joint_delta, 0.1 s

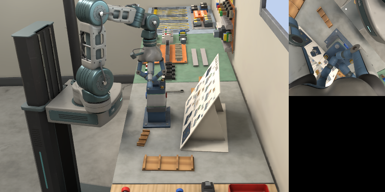R joints 53 -112 -3 120 11 66 -53, 330 89 1004, 3 -10 -99, -21 97 -10, 128, tips 0 -126 136, 9 0 145, 0 21 124, -10 0 145. Torso joints 586. Base. Camera 767 -1436 1713, -27 86 -44, 96 27 -5

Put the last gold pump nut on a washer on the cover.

R518488478531497492497499t500500500i491500494m500500500r509500493 B500500500
